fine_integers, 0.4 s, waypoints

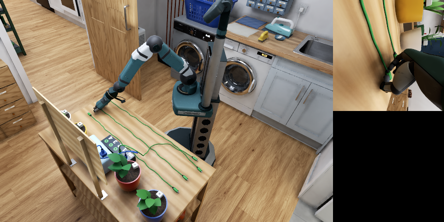R 653 167 0, 47 -33 -82, 58 81 0, 8, tips 17 30 107, 18 63 108, 6 43 74. Base. Camera 170 1245 1038, 1 -73 -69, -100 -6 4
65306,16718,45,7750,24273,-2468,776,1741,3040,10671,1806,6282,10765,641,4350,7381,0,0,0

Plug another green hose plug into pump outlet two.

65318,16518,-155,7773,24278,-2464,258,1741,3260,10668,1795,5687,10765,641,4351,7325,48,0,3
